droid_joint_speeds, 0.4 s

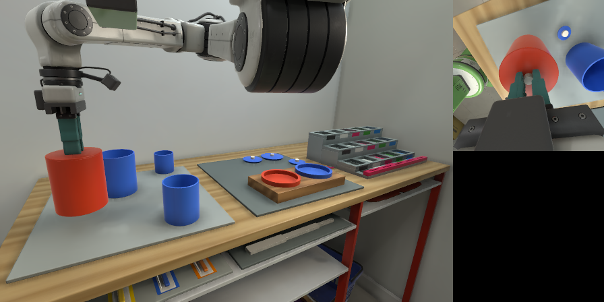R joints 10 100 -87 131 99 -85 31, 611 308 191, 0 0 -100, 100 0 0, 16. Torso joints 447. Base. Camera 58 180 316, 90 -34 -26, -35 -94 2

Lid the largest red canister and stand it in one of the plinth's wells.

[0.38, 0.22, 0.49, -0.05, 0.49, -0.22, -0.35, 1.00, -0.001, 0.000, 0.000, 0.000]
